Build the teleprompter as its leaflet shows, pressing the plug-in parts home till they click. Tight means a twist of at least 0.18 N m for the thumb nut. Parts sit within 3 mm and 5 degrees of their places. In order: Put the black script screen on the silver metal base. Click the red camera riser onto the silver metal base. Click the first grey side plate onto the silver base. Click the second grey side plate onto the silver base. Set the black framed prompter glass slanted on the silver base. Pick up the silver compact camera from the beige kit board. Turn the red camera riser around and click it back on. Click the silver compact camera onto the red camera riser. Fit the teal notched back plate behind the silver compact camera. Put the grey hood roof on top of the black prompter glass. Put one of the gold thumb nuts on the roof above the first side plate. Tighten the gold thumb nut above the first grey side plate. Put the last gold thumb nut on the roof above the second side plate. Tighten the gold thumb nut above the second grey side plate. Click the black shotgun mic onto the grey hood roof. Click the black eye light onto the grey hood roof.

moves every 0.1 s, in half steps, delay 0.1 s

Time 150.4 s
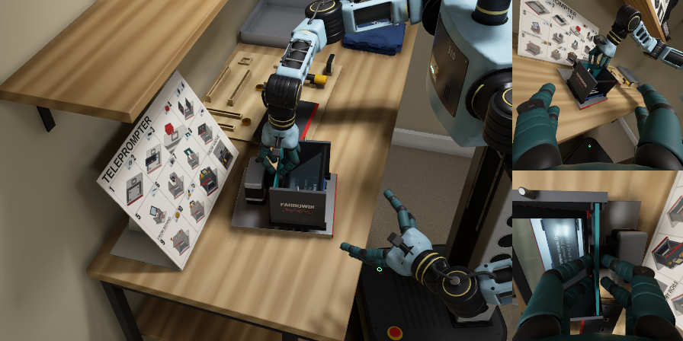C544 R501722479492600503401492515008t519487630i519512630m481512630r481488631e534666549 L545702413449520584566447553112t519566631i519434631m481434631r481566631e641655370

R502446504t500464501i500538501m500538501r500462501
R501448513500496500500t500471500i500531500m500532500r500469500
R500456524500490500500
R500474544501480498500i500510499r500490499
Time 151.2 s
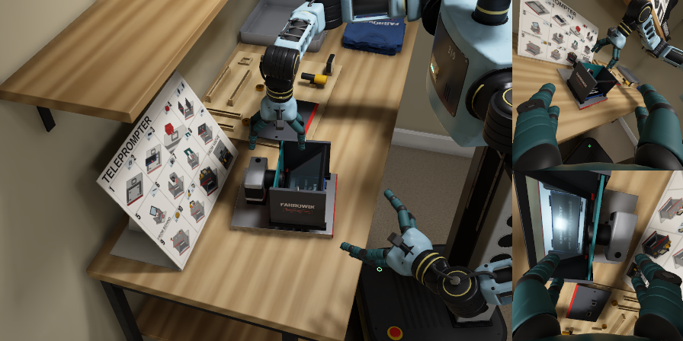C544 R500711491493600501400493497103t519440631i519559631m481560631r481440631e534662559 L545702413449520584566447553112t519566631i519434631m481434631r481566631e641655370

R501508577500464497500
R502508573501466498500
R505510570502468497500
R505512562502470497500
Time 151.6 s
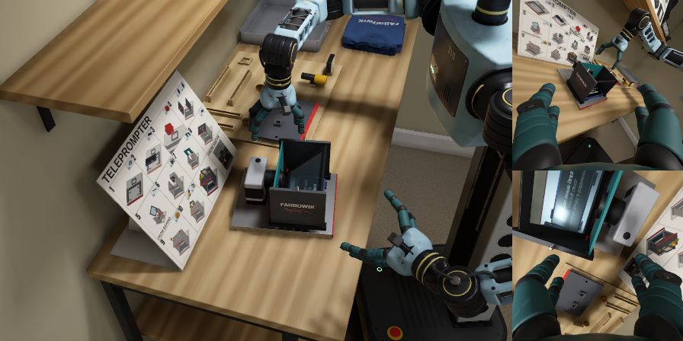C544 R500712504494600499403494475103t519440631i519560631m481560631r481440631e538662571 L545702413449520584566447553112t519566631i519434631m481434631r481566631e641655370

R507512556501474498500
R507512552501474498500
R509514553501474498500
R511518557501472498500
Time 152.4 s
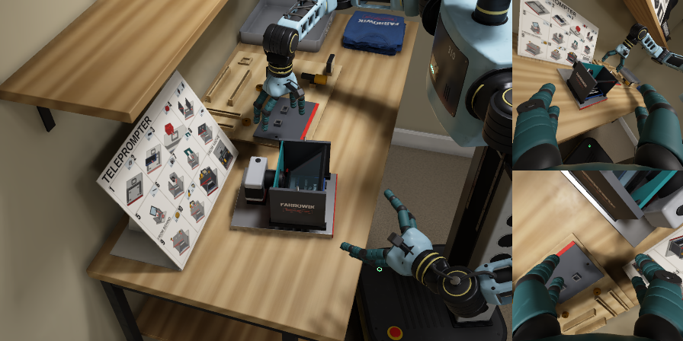C544 R503719525496600498419496442103t519440631i519560631m481560631r481440631e547664588 L545702413449520584566447553112t519566631i519434631m481434631r481566631e641655370

R517536586502458497500
R517536583502458497500e545492547
R516534578502462497500e543494540
R515532569501464498500e541494536
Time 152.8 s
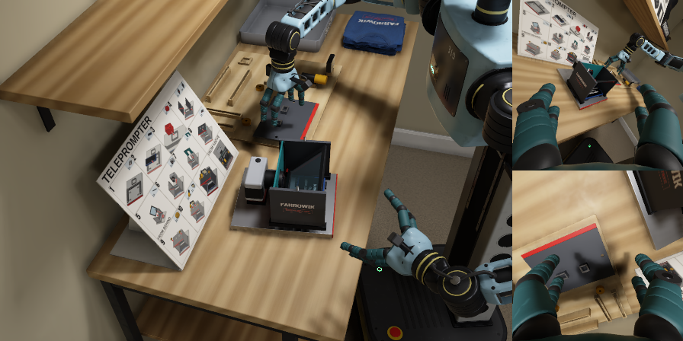C544 R506725539498600499437498423103t519440631i519560631m481560631r481440631e555664597 L545702413449520584566447553112t519566631i519434631m481434631r481566631e641655370

R516532568501466498500
R515532569501464498500
R516534570501464498500
R513532558501470498500
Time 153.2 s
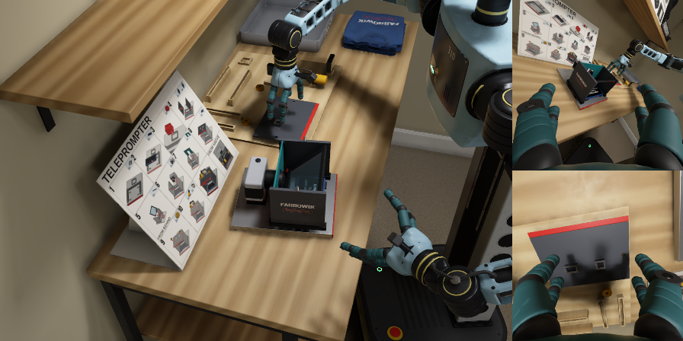C544 R508731551499600499455499411103t519440631i519560631m481560631r481440631e563663603 L545702413449520584566447553112t519566631i519434631m481434631r481566631e641655370

R511526540503480500500
R505520521 L502500501
R504518508
hold
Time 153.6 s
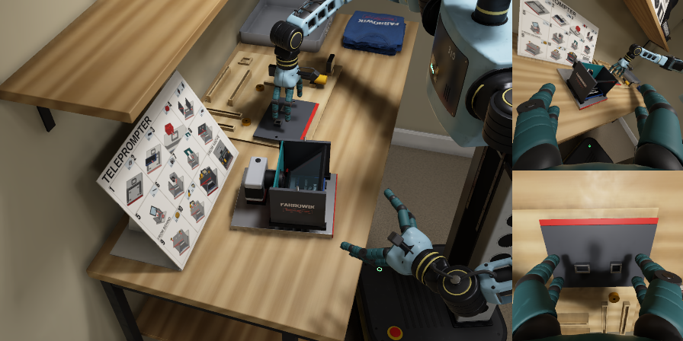C544 R509736558500600500466500406103t519440631i519560631m481560631r481440631e567664606 L545702413449520584566447553112t519566631i519434631m481434631r481566631e641655370

hold
R500500500
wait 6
R501500498
hold
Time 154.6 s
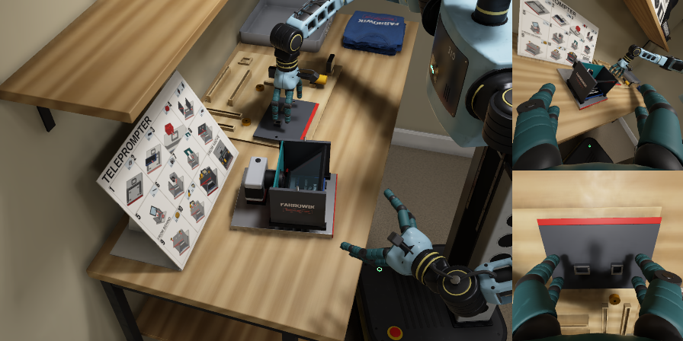C544 R509737558500600500466500406103t519440631i519560631m481560631r481440631e567664605 L545702413449520584566447553112t519566631i519434631m481434631r481566631e641655370

hold
hold
R502516501500498500500
R502534501
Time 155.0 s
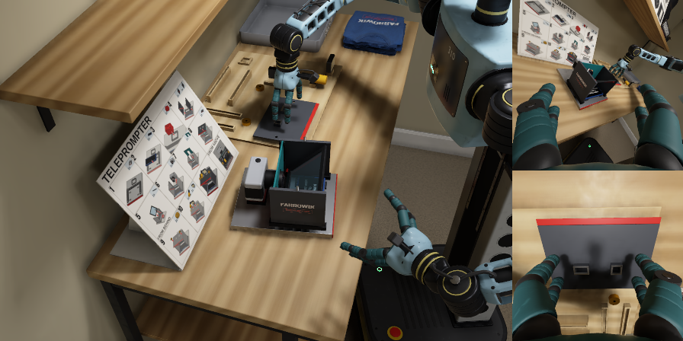C544 R509737558500600500466500406103t519440631i519560631m481560631r481440631e567664605 L545702413449520584566447553112t519566631i519434631m481434631r481566631e641655370

R502546501
R503544500
R501528498500500500500
R503514500
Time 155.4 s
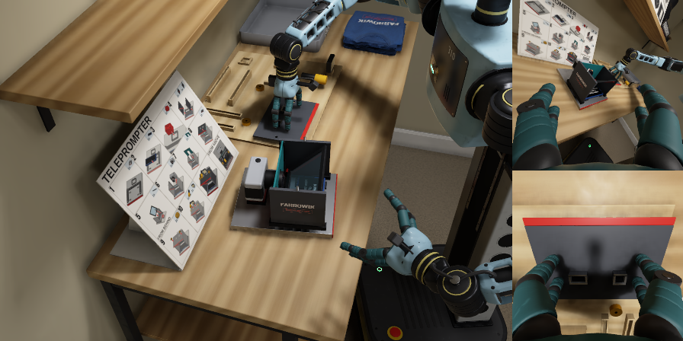C544 R509744558500600500467500406103t519440631i519560631m481560631r481440631e566667604 L545702413449520584566447553112t519566631i519434631m481434631r481566631e641655370

hold
R502500501
hold
Rm500496500r500503500
Rm500489502r500511502
hold
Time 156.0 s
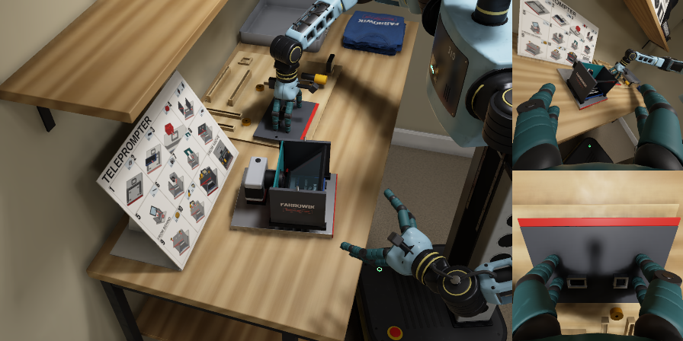C544 R509746558500600500467500406103t519440631i519560631m481560631r481440631e565667604 L545702413449520584566447553112t519566631i519434631m481434631r481566631e641655370

Rm500489502r500510502
Rm500489501r500511501
Rm500489501
Rr500510501
Rm500489501
hold
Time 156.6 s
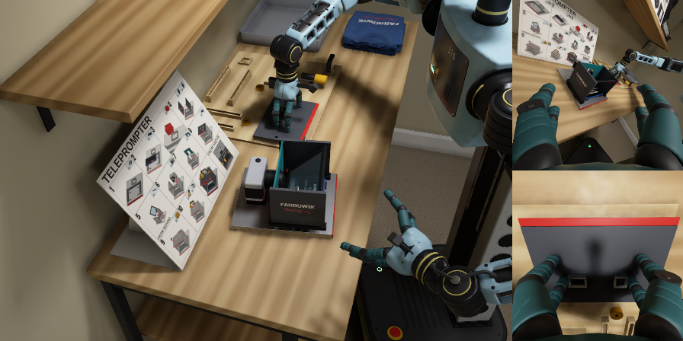C544 R509746558500600500467500406103t519440631i519560631m481551632r481448632e565667604 L545702413449520584566447553112t519566631i519434631m481434631r481566631e641655370

hold
R502484501
R502466501
R502450497
R505444489
R509442474500498500500
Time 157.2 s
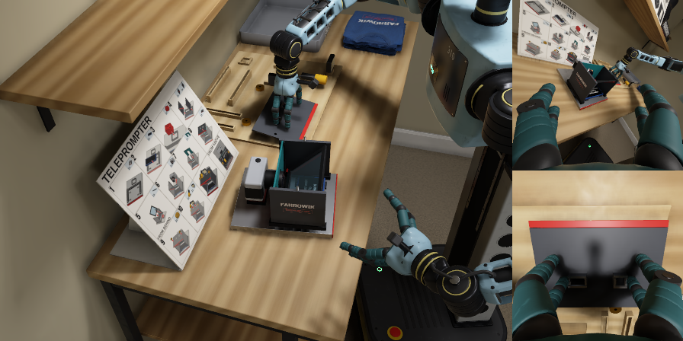C544 R509742558500600500467500406103t519440631i519560631m481551632r481448632e566666605 L545702413449520584566447553112t519566631i519434631m481434631r481566631e641655370

R511440461
R514438449500496497500
R517434438e475482487
R521426429498496499500
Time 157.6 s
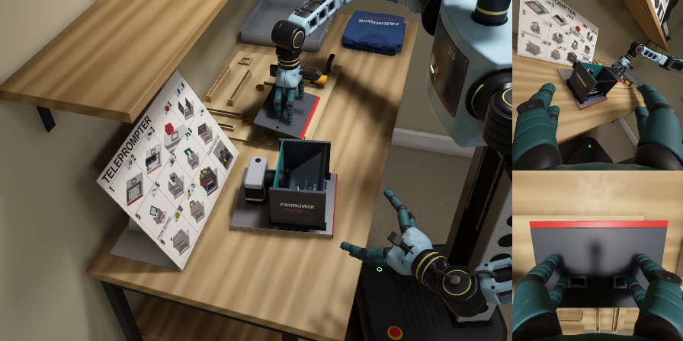C544 R511731552500600500468500405103t519440631i519560631m481551632r481448632e565664604 L545702413449520584566447553112t519566631i519434631m481434631r481566631e641655370

R522420420500494500500
R522420420498494499500
R521428426500494497500
R515444442500494497500
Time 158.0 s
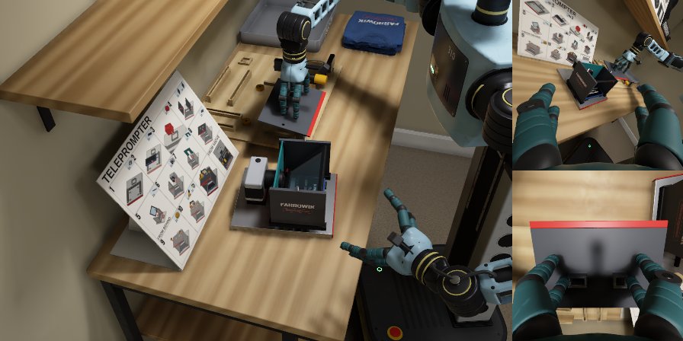C544 R514718538501600500471500404103t519440631i519560631m481551632r481448632e559661600 L545702413449520584566447553112t519566631i519434631m481434631r481566631e641655370

R512462455500494497500
R508476461498494499500
R505486459498494499500
R502490445498494499500
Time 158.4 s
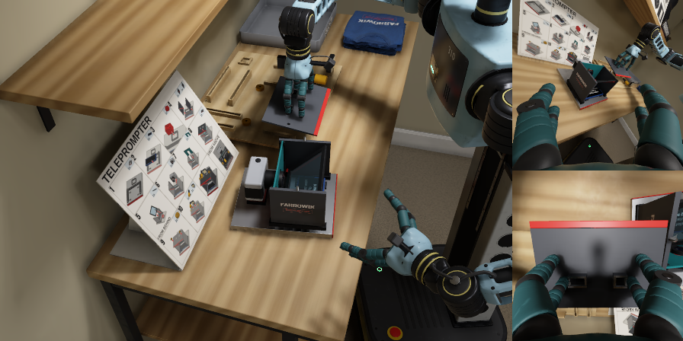C544 R516710530502600500474501404103t519440631i519560631m481551632r481448632e553659595 L545702413449520584566447553112t519566631i519434631m481434631r481566631e641655370

R502492425498494499500
R502492401498492499500
R503492382498492499500e442496409
R503492379
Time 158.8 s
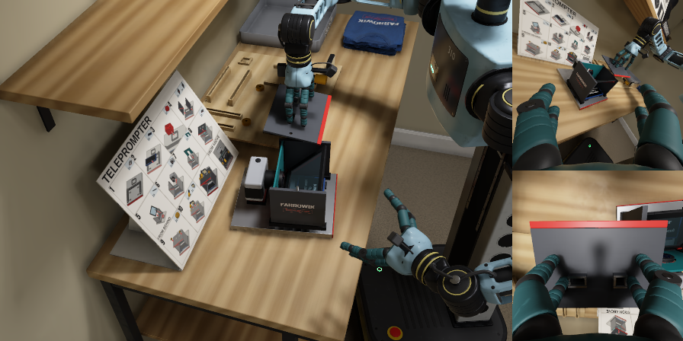C544 R516708516503600500478500402103t519440631i519560631m481551632r481448632e545660586 L545702413449520584566447553112t519566631i519434631m481434631r481566631e641655370

R504492385499494502500
R504494397499494502500
R504496405
R502496408497496500500
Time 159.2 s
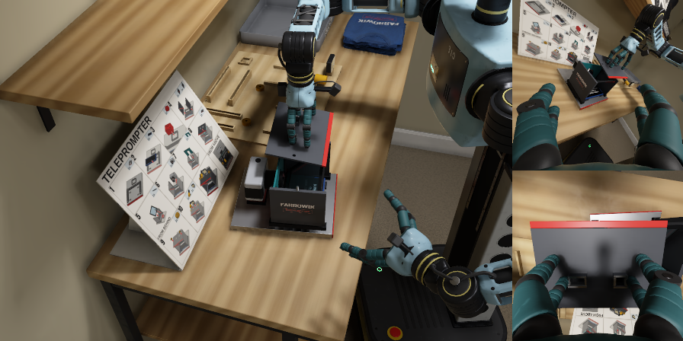C544 R516707495504600500482501402103t519440631i519560631m481551632r481448632e536659568 L545703413449520584566447553112t519566631i519434631m481434631r481566631e641655370

R502498411497496500500
R502506432
R503512458
R502516484
